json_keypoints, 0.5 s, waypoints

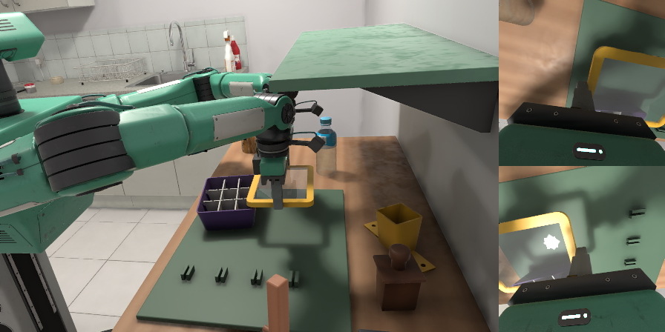R 657 -16 107, 1 -1 -100, -3 -100 1, 0. L 665 200 106, 1 1 -100, -3 -100 -1, 0. Base. Camera 722 -713 514, -16 90 -41, 99 13 -10
{"right": {"points": [655.9, -15.5, 226.6, 657.2, -6.3, 106.6, 656.5, -26.3, 106.7]}, "left": {"points": [664.4, 199.4, 225.8, 665.0, 190.4, 105.7, 665.7, 210.4, 105.9]}, "base": [0.0, 0.0, 0.000]}

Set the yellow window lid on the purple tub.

{"right": {"points": [561.5, -4.9, 230.7, 562.1, 5.5, 110.7, 563.3, -14.5, 110.7]}, "left": {"points": [550.0, 204.9, 228.1, 550.8, 194.9, 108.2, 549.7, 214.9, 108.1]}}
